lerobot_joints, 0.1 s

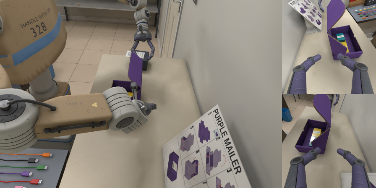R joints 70 47 -79 79 -50 28 121, 468 -177 192, 10 79 -61, 99 0 16, 44, tips 0 -31 146, 0 30 146. L joints 71 46 -81 78 -49 29 121, 468 172 192, 9 -79 -61, -99 1 -16, 43, tips 0 31 146, 0 -29 146. Torso joints 583. Base. Camera 460 -692 702, 1 75 -66, 100 4 6
{"right_j1.pos": 69.8, "right_j2.pos": 46.5, "right_j3.pos": -78.8, "right_j4.pos": 78.8, "right_j5.pos": -49.7, "right_j6.pos": 28.3, "right_j7.pos": 120.5, "right_grip.pos": 35, "right_thumb_x.pos": 0.0, "right_thumb_y.pos": -30.7, "right_thumb_z.pos": 146.1, "right_index_x.pos": 0.0, "right_index_y.pos": 29.6, "right_index_z.pos": 146.3, "left_j1.pos": 71.2, "left_j2.pos": 45.6, "left_j3.pos": -80.8, "left_j4.pos": 78.2, "left_j5.pos": -49.2, "left_j6.pos": 29.0, "left_j7.pos": 121.1, "left_grip.pos": 34, "left_thumb_x.pos": 0.0, "left_thumb_y.pos": 30.5, "left_thumb_z.pos": 146.0, "left_index_x.pos": 0.0, "left_index_y.pos": -29.4, "left_index_z.pos": 146.1, "t1.pos": 583.2, "forward.pos": 0.0, "left.pos": 0.0, "turn_left.pos": 0.0}

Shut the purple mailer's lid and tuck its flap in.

{"right_j1.pos": 65.4, "right_j2.pos": 49.6, "right_j3.pos": -76.1, "right_j4.pos": 88.1, "right_j5.pos": -42.4, "right_j6.pos": 20.2, "right_j7.pos": 118.1, "right_grip.pos": 35, "right_thumb_x.pos": 0.0, "right_thumb_y.pos": -30.8, "right_thumb_z.pos": 146.1, "right_index_x.pos": 0.0, "right_index_y.pos": 29.1, "right_index_z.pos": 146.2, "left_j1.pos": 66.4, "left_j2.pos": 49.3, "left_j3.pos": -78.0, "left_j4.pos": 88.2, "left_j5.pos": -41.0, "left_j6.pos": 20.6, "left_j7.pos": 118.6, "left_grip.pos": 34, "left_thumb_x.pos": 0.0, "left_thumb_y.pos": 30.5, "left_thumb_z.pos": 146.0, "left_index_x.pos": 0.0, "left_index_y.pos": -29.5, "left_index_z.pos": 146.1, "t1.pos": 583.2, "forward.pos": -0.1, "left.pos": 0.0, "turn_left.pos": 0.0}
